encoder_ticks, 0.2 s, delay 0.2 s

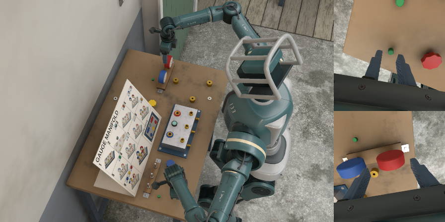R joints 93 55 -97 87 -88 86 -149, 507 -331 121, 0 1 -100, 1 -100 -1, 78. L joints 101 87 -125 136 -101 76 -115, 256 320 38, -11 -3 -99, 26 -97 0, 28. Torso joints 386. Base. Camera 80 984 1784, 17 -51 -85, -95 -30 -1
3109,2678,946,3041,1051,3025,355,78,3201,3033,627,3592,904,2914,734,28,386,0,0,2048

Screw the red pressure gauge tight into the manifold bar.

3060,2679,935,3039,1026,2971,355,78,3201,3034,627,3591,904,2913,734,28,386,0,0,2048
